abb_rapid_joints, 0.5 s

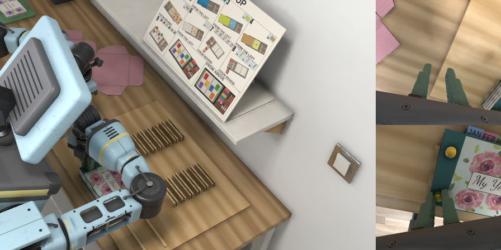R joints 117 5 -86 105 -94 95 73, 387 53 62, 0 0 -100, 45 -89 0, 13. L joints 123 55 -84 112 94 -97 -115, 479 265 111, 0 1 -100, 13 -99 -1, 26. Torso joints 340. Base. Camera -64 -922 1380, 45 53 -72, 82 -57 10
T_ROB_R: MoveAbsJ [117.1,5.4,-86.1,105.3,-93.5,94.5,73.0], vmax, fine, tool0;
T_ROB_R: g_MoveTo 13.1;
T_ROB_L: MoveAbsJ [123.4,54.7,-83.9,112.4,93.5,-96.8,-114.8], vmax, fine, tool0;
T_ROB_L: g_MoveTo 25.8;
Set_torso [340.4];
Set_base [0.0,0.0,0.0];

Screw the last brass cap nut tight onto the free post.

T_ROB_R: MoveAbsJ [115.7,5.4,-84.6,105.7,-94.9,96.0,136.9], vmax, fine, tool0;
T_ROB_R: g_MoveTo 10.4;
T_ROB_L: MoveAbsJ [123.5,54.7,-83.9,112.4,93.6,-96.9,-114.8], vmax, fine, tool0;
